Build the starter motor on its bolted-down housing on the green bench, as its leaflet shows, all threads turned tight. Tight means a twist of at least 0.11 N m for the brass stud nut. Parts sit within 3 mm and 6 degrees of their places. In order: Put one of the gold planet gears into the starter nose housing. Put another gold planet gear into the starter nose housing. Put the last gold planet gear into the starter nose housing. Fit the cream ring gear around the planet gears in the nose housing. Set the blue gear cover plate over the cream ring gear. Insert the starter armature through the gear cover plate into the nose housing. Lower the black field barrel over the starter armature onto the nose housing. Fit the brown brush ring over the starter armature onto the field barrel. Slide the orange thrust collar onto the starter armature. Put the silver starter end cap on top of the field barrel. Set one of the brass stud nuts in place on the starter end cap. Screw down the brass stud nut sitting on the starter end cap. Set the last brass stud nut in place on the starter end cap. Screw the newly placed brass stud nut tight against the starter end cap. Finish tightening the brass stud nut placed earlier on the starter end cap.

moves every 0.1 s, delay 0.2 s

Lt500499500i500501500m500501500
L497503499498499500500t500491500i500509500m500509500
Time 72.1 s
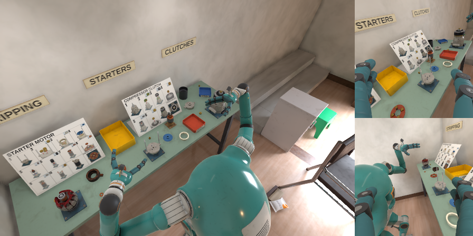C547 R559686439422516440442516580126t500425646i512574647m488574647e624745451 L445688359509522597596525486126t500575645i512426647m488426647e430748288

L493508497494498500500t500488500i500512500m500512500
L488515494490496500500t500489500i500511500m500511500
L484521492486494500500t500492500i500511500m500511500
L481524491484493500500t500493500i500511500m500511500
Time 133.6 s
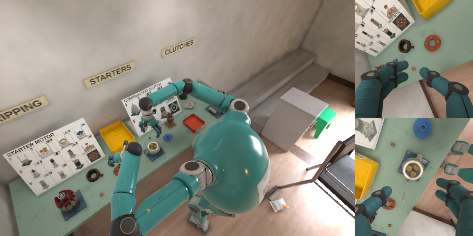C547 R463713417501600499594499467077t500452645i512546646m488546646e517665467 L423710362445582517583553514019t500519645i512483646m488483646e463657278

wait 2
Rt500499501i500501501m500502501
Rt500492502i500508502m500508502
Rt500483502i500517502m500517502
Rt500480500i500519500m500519500
Rt500483499i500518498m500518498
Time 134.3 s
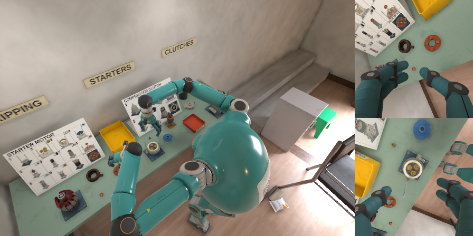C547 R462712417501600499594499467087t500447647i512552648m488552648e517664467 L423710362445582517583553514019t500519645i512483646m488483646e463657278

Ri500512498m500512498
Rt500493499
Rt500496499
Rt500498499
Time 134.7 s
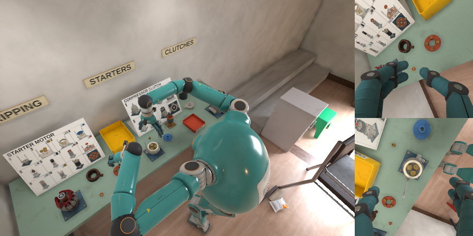C547 R462712417501600499594499467126t500427646i512573647m488573647e517664467 L423710362445582517583553514019t500519645i512483646m488483646e463657278

R502503504500498500500t500509500i500491500m500491500
R507507511500495501500t500512500i500488500m500488500
R514513521500490502500t500511500i500489500m500489500
R520518530500486503500t500508499i500489499m500489499
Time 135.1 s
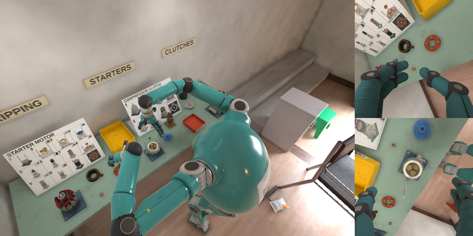C547 R463713418501600499595499469121t500430646i512568647m488568647e518665470 L423710362445582517583553514019t500519645i512483646m488483646e463657278

R524522535500484502500t500507500i500489500m500489500
R525523536501482501500t500506500i500489500m500488500
R525524536501482499500t500506500i500488500m500488500
R525524536500482498500t500507500i500488496m500488496
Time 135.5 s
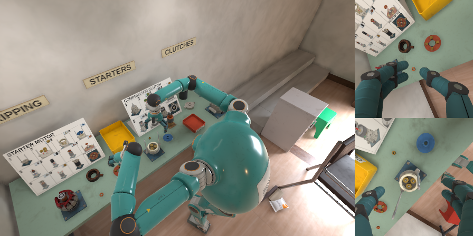C547 R473721431497600499599503490096t500441646i512554647m488554647e529671485 L423710362445582517584553514019t500519645i512483646m488483646e464656278

R522530532500485498500t500508499i500488491m500488490
R516539524500489498500t500508500i500487485m500487485
R509546514500493498500t500509497i500489488m500489488
R504549505t500509493i500491493m500491493
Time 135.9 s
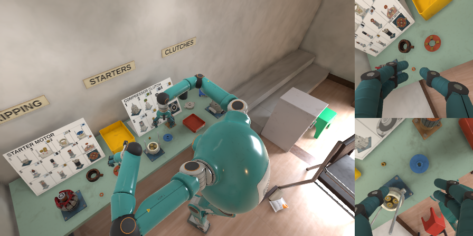C547 R483733445499600499599501515071t500450646i512538641m488538640e541679495 L423710362445582517583553514019t500519645i512483646m488483646e464656278

R501544500t500509490i500497498m500497498
R500533499t500512486i500497499m500497499
R500521500t500511490
Rt500507497m500499500
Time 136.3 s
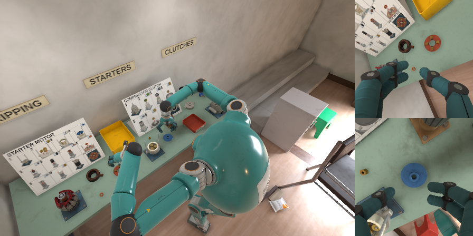C547 R485753447501600498598500519049t500462637i512528631m488528631e542689495 L423710362445582517584553514019t500519645i512483646m488483646e463657278

Rt500499505i500496499m500496499
Rt500497501i500499500m500500501
Rt500500497
Rt500502496m500501501
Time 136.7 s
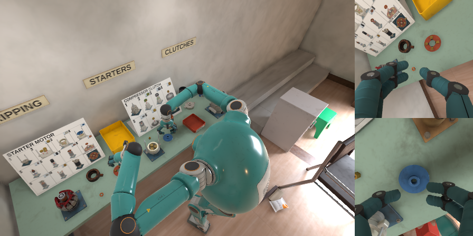C547 R485757447500600498598500519039t500469633i512526630m488525630e542691495 L423710362445582517583553514019t500519645i512483646m488483646e463657278

R500505500i500501500
R500513501t500503499i500500499m500499499
R500521500t500502500i500501500m500500499
R500525500
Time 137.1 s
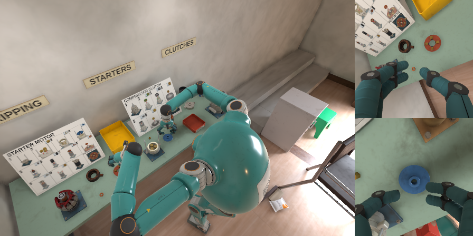C547 R485759447500600498598500519038t500471630i512526630m488526631e542692495 L423710362445582517583553514019t500519645i512483646m488483646e463657278

R500523500m500501500
R500517500
R500509500
R500504500
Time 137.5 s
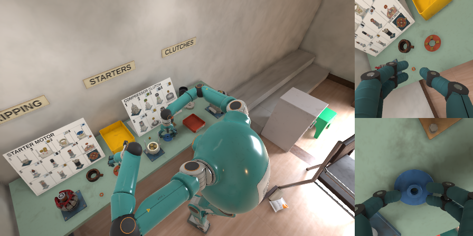C547 R485769447500600498598500519037t500472630i512527630m488526630e542697494 L423710362445582517584553514019t500519645i512483646m488483646e463657278

R500501500
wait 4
R500501500
Ri500500501
Rt500505500i500495500m500495500
hold
Ri500495500
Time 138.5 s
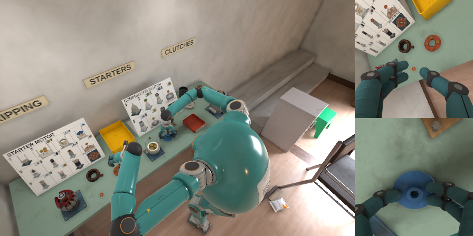C547 R485769447500600498598500519037t500472629i512527630m488526630e542698494 L423710362445582517583553514019t500519645i512483646m488483646e463657278

Rt500503500i500495500m500495500
Ri500496500m500495500
Rt500502500i500496500
R500501500t500503500i500496500m500495500
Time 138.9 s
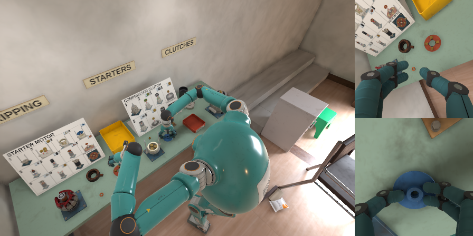C547 R485769447500600498598500519026t500477629i512520630m488520630e542698494 L423710362445582517583553514019t500519645i512483646m488483646e463657278

Rt500504500i500496500m500495500
Ri500500501m500501500
Rt500499500i500500501m500499500
Rt500501499i500498499m500498499
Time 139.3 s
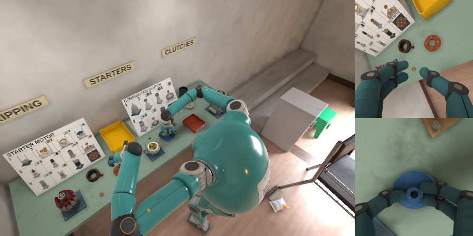C547 R485769447500600498598500519020t500480629i512517631m488517630e542698494 L423710362445582517583553514019t500519645i512483646m488483646e463657278

Rt500503498i500496498m500496498
R500501500t500504498m500496498
Rt500505498i500496498m500495498
Ri500496499m500495499
Rt500504499m500496499
hold
R500498500
R500492500t500505498
R499482500t500504499
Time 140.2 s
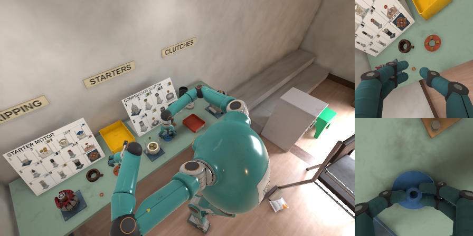C547 R485769447500600498598500519018t500480629i512516630m488516630e542698494 L423710362445582517583553514019t500519645i512483646m488483646e463657278

R498474499t500503499i500497499
R497465496500502501500
R495457493500504501500
R492451490500505500500
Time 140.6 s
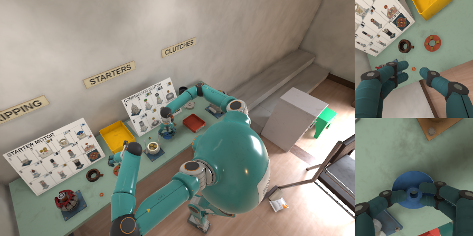C547 R484758447499600498598501518018t500481629i512516631m488516631e542692495 L423710362445582517583553514019t500519645i512483646m488483646e463657278

R491451487500506500500
R491451486500507501500
R490451486500507501500
R490452485500507500500
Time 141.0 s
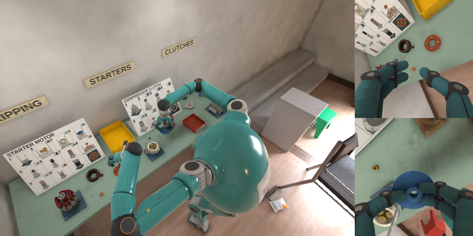C547 R480737442498600499600502509018t500481629i512516631m488516631e537681492 L423710362445582517583553514019t500519645i512483646m488483646e463657278

R489453484500507500500
R486460481500509501500
R482471474500513500500
R478486469499515499500
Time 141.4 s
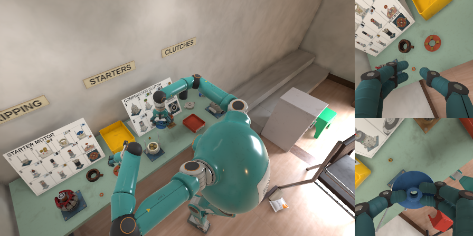C547 R475717435497600499600503497018t500481629i512516631m488516631e530671486 L423710362445582517583553514019t500519645i512483646m488483646e463657278

R475499466499517498500
R478515469499516498500
R483530476500512499500
R489543486500507500500i500496498
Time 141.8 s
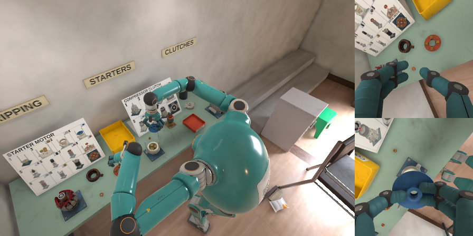C547 R465716421500600498596500473018t500481629i512516631m488516631e519669472 L423710362445582517583553514019t500519645i512483646m488483646e463657278

R496549494t500504499m500495498
R500550499
R500547500t500504498
R500540500
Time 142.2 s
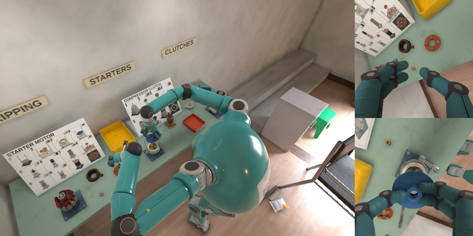C547 R462736417500600498594499467018t500481629i512516631m488516631e516680469 L423710362445582517583553514019t500519645i512483646m488483646e463657278

R500529500
R500517500
R500507500
R500501500
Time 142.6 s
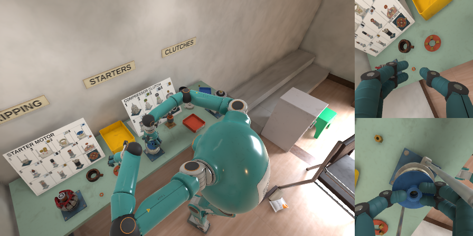C547 R462750417500600498594499467018t500481629i512516631m488516631e517687469 L423710362445582517583553514019t500519645i512483646m488483646e463657278

hold
hold
R500500500499500499500
R501501499498500498500
R501502499
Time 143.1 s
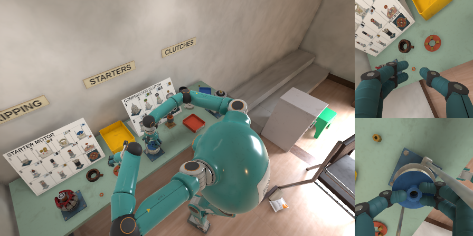C547 R462750417500600498594499467018t500481629i512516631m488516631e517687469 L423710362445582517583553514019t500519645i512483646m488483646e463657278

R500503500
R500504500
R500504500
R500503500
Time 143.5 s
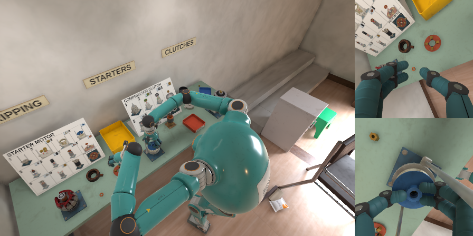C547 R462751417502600496594497467018t500481629i512516631m488516631e517688469 L423710362445582517583553514019t500519645i512483646m488483646e463657278

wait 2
Rt500502500i500498499m500498499
Rt500500501i500500501m500500501
Rt500498500i500502500m500502500
Rt500497500i500503500m500503500
Rt500496500i500504500m500504500
Rt500496501i500504500m500504500
Rt500496501i500504500m500504500
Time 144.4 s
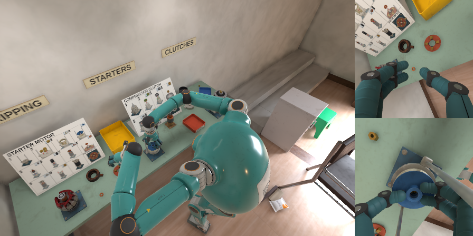C547 R462752417501600496594497467022t500478629i512518630m488518631e517689468 L423710362445582517584553514019t500519645i512483646m488483646e463657278

Ri500504500
Rt500497500m500502500
Rt500497500i500501500
R500498501t500497501i500500501
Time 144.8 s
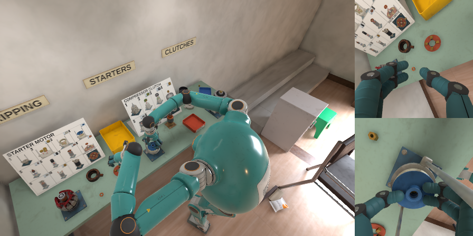C547 R462752417501600496594497467029t500475628i512522630m488522630e517689468 L423710362445582517583553514019t500519645i512483646m488483646e463657278

R500493501i500499501m500500501
R500484500t500501501i500500501m500501500
R500476499t500503500
R500466500t500503500
R500457500
